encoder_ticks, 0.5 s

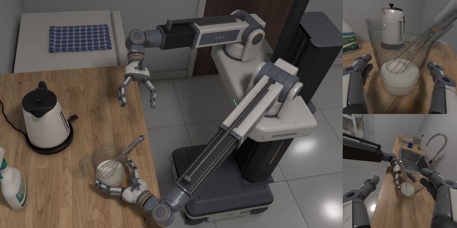R joints -16 98 114 65 -74 -6, 580 199 268, 8 93 -37, 94 6 34, 89, tips 0 -54 146, 12 53 147, -12 53 147. L joints 37 73 226 83 -89 -17, 687 341 67, 57 -81 -12, -82 -58 0, 120, tips 0 69 147, 12 -68 147, -12 -68 147. Torso joints 686. Camera 698 952 1113, -20 -62 -76, -97 20 9
1872,3162,114,2788,1201,1979,89,0,-54,146,12,53,147,-12,53,147,2464,2879,226,2994,1031,1854,120,0,69,147,12,-68,147,-12,-68,147,686

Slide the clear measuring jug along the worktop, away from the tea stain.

1995,3250,76,2810,1052,2011,89,0,-54,146,12,53,147,-12,53,147,2444,2877,226,3000,1052,1853,97,0,58,146,12,-54,147,-12,-54,147,686
